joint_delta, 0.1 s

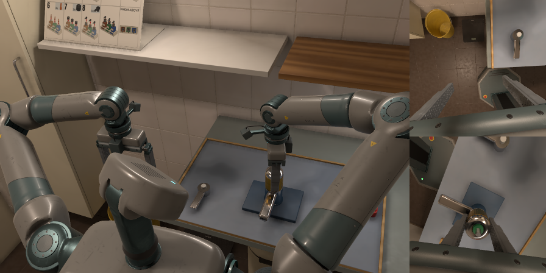R joints 133 33 -129 114 -61 67 142, 532 -179 112, 0 0 -100, 98 21 0, 54. L joints 113 51 -81 133 -62 99 -95, 401 227 174, 0 0 -100, 0 -100 0, 128. Torso joints 566. Camera -311 -288 965, 73 28 -62, 29 -95 -8

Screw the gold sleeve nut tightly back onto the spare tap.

R503498497501503497517514
